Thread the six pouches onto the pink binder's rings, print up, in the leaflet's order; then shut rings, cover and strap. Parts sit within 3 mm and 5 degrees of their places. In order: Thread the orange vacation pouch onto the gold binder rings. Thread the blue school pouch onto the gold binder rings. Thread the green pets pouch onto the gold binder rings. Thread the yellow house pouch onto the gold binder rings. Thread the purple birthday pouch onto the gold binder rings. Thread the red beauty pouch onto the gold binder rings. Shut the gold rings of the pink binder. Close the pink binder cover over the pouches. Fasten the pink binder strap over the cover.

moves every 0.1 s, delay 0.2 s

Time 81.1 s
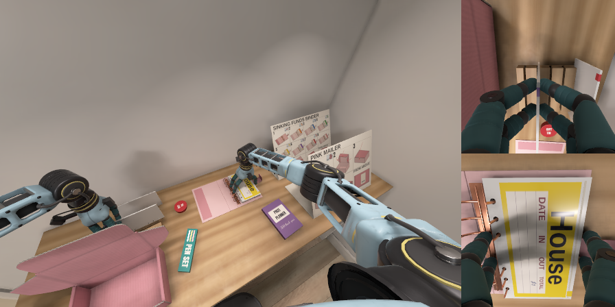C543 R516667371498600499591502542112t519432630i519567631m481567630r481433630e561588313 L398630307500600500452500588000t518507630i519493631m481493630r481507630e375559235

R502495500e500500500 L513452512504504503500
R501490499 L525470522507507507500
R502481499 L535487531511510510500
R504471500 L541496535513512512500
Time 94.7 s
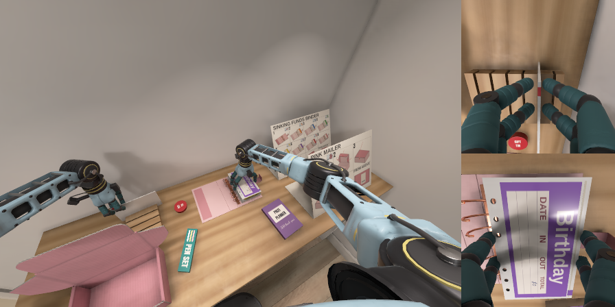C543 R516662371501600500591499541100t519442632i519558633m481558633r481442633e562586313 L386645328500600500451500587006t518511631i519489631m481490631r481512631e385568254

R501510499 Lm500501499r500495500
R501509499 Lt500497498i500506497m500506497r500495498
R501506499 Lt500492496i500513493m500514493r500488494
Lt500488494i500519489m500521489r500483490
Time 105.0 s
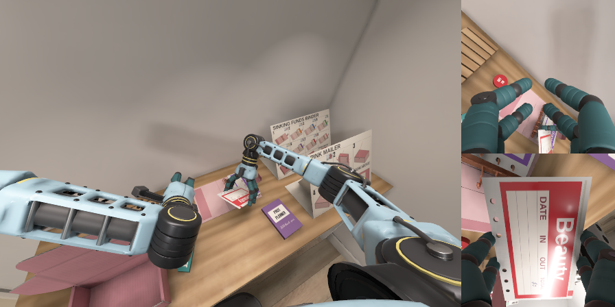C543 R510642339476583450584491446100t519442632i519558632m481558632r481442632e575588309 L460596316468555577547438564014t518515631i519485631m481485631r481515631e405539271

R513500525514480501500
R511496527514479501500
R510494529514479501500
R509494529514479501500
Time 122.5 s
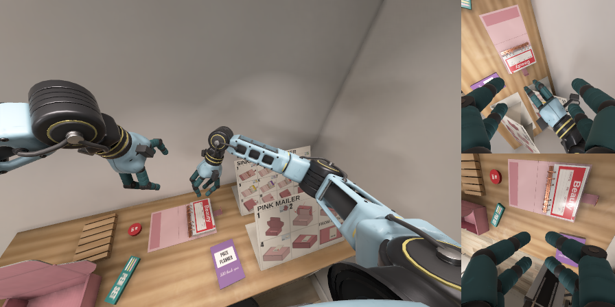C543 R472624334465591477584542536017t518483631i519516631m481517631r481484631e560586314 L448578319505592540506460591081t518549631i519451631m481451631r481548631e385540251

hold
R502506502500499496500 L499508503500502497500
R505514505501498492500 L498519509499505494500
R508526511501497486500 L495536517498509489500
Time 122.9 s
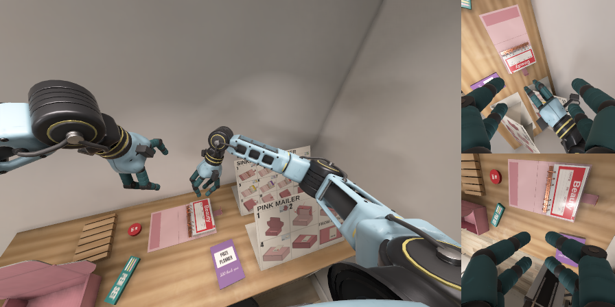C543 R472624334465591477584541536017t518483631i519516631m481517631r481484631e560586314 L448578319506592540506460591081t518549631i519451631m481451631r481548631e385541252

R509535515501496481500 L492548523497512486500
R510541517502496478500 L489556525497514484500
R510543517503496478500 L487558524498515484500
R512546517506497481500 L486559518500516487500
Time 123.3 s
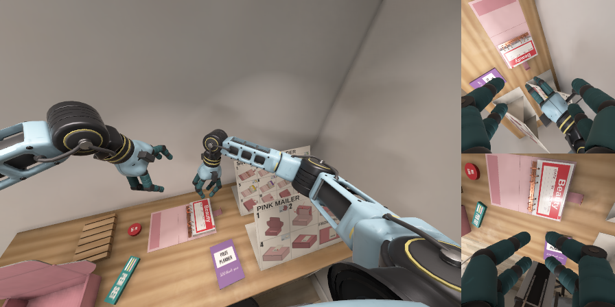C543 R475635338484596476588525539017t518483631i519517631m481517631r481484631e552584315 L446592326523591534511462592081t518549631i519451631m481451631r481548631e382550251

R513548516508498484500 L483558511501517490500
R513552516513500489500 L480558503502518494500
R513555516516502494500 L476558496503519498500
R513559516520504499500 L472557489505520502500
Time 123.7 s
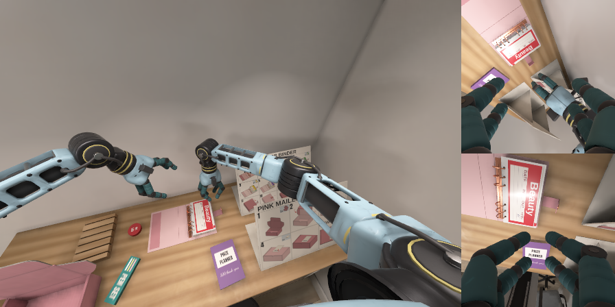C543 R480653345505599485591502542017t518483631i519517631m481517631r481484631e543585314 L440614331542587526526461588081t518549631i519451631m481451631r481548631e382562249

R512560515522504502500 L470557484506520505500e496517487
R511553512520504503500 L468556481506520507500
R508541508516503503500 L468556480506521508500
R505524505510502503500 L467556479507521508500
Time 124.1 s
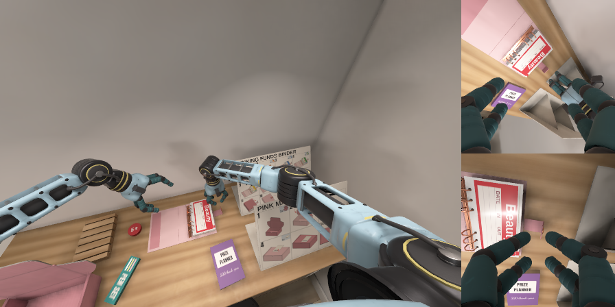C543 R483670350505600504592494538017t518483631i519517631m481517631r481484631e544591311 L431630327543587522545457579081t518549631i519451631m481451631r481548631e380569244

R503511502506501502500 L467556479507521508500
L466556479507521508500
L467556479506521508500
R501500499 L468555479506521508500
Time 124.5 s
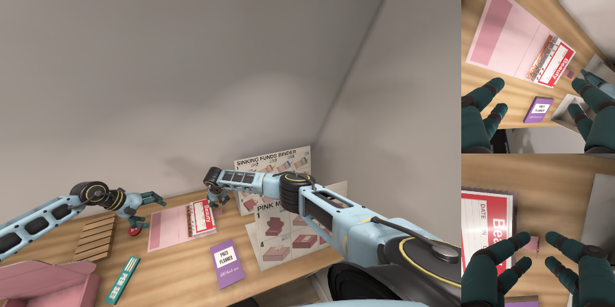C543 R484676352503599513593492536017t518483631i519517631m481517631r481484631e546594310 L420649321541589519566457562081t518549631i519451631m481451631r481548631e380574240

L469554480506520507500
L473546483506517506500
L479535486505514505500
L488520491503508504500
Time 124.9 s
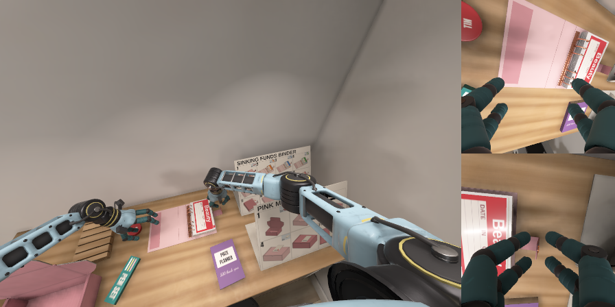C543 R484676352503599514593492536017t518483631i519517631m481517631r481484631e546594310 L409667315538591516581459541081t518549631i519451631m481451631r481548631e382581239

L495509495
hold
hold
hold
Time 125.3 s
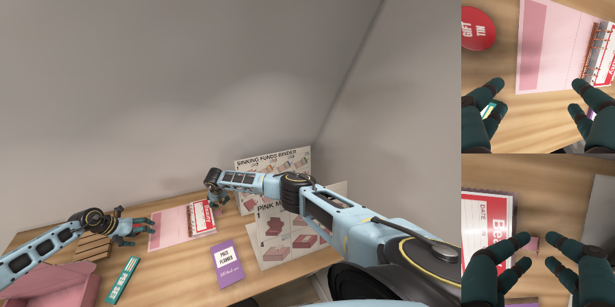C543 R484676352503599514593492536017t518483631i519517631m481517631r481484631e546594310 L406673313537592515585460534081t518549631i519451631m481451631r481548631e382583238

hold
hold
L502499500
R502499500
hold
L501498500
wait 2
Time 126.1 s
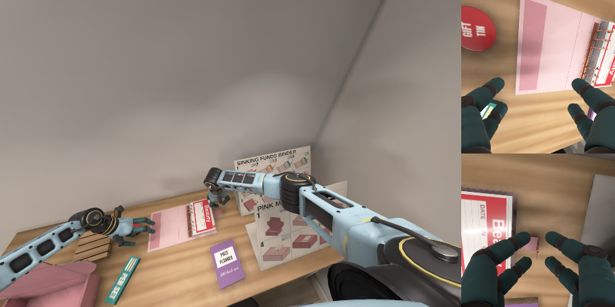C543 R485676352503599514593492536017t518483631i519517631m481517631r481484631e546594310 L406673313536592515585460535081t518549631i519451631m481451631r481548631e382583238

hold
R501505499 L501503499
R501512499 L502508499
R501522499 L502515498
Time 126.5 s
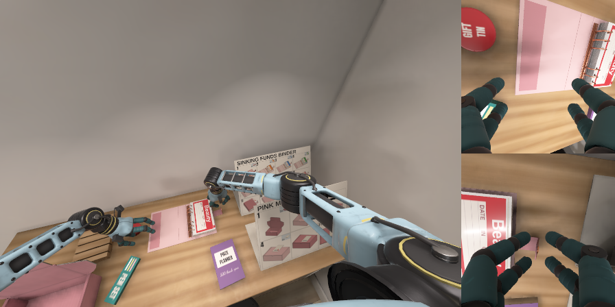C543 R485677352503599514593492536017t518483631i519517631m481517631r481484631e546594310 L406673313536592515585460535081t518549631i519451631m481451631r481548631e382583238

R501528499500499500500 L501520498
R501529498 L501524498
R502527498 L501524498
R503521499 L501521498
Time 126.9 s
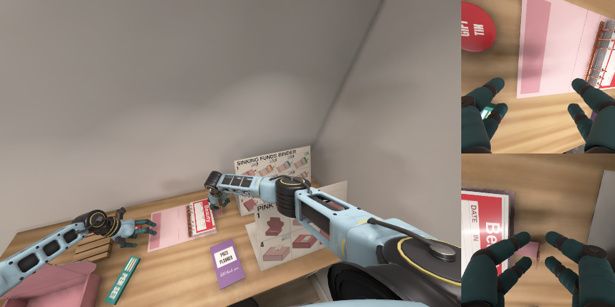C543 R485686352503599513593492537017t518483631i519517631m481517631r481484631e541596307 L406680313537592515585460535081t518549631i519451631m481451631r481548631e385586240

R504517500 L501515498
R504512499 L501509499
R504509500
R504508500
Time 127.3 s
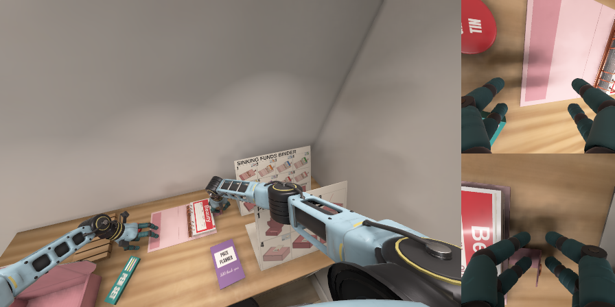C543 R485691352503599513593493537017t518483631i519517631m481517631r481484631e537598305 L406685312537592515585460535081t518549631i519451631m481451631r481548631e387589242

R505509500r500498501
hold
L502499500
Rr500498502
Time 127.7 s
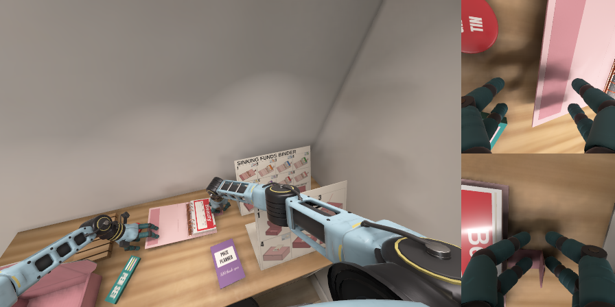C543 R485693353502599513593493537017t518483631i519517631m481517631r481485630e535599304 L406686313537592515585460535081t518549631i519451631m481451631r481548631e388590243

Rr500497503
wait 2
L504499501
L507499502
Rr500496503 L512499503
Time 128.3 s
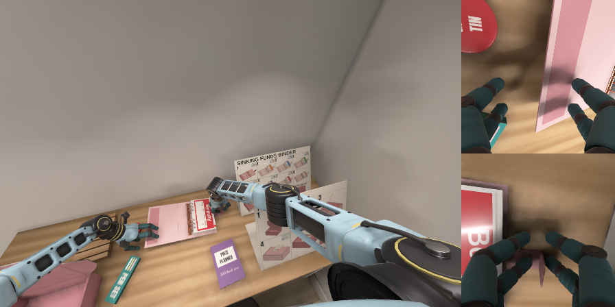C543 R485693353502599512593493537017t518483631i519517631m481517631r481484630e535599305 L406686313537592515585460535081t518549631i519451631m481451631r481548631e388590243

L517499504
L520499505
L520499505501499501500
Rr500495503 L517499504
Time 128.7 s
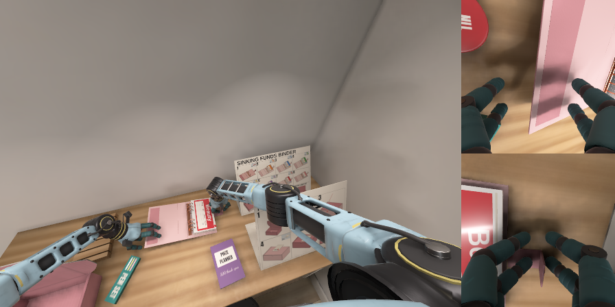C543 R485693353502599512593493537017t518483631i519517631m481517631r481484631e535599305 L411685314536592515585460535081t518549631i519451631m481451631r481548631e388590244

L513500503
R503500499 L508500502500500500500
R503495499 L505499501
R502486499r500495502 L505496501501501501500
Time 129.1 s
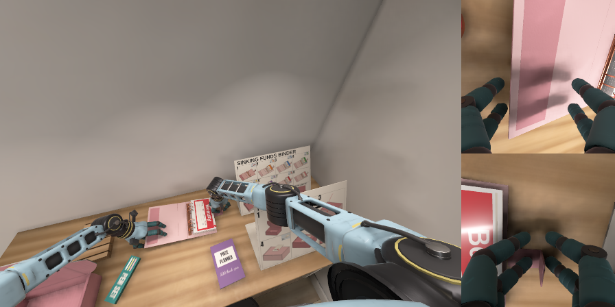C543 R485693353502599512593493537017t518483631i519517631m481517631r481484631e535599305 L415685315536592517585461535081t518549631i519451631m481451631r481548631e389590245

R501478498 L508491500502501502500
R500473498 L513485501503502503500
R500469497r500501499 L518480502505502505500e493486501
R503467497500499499500r500503498 L523476503506503506500e493484504
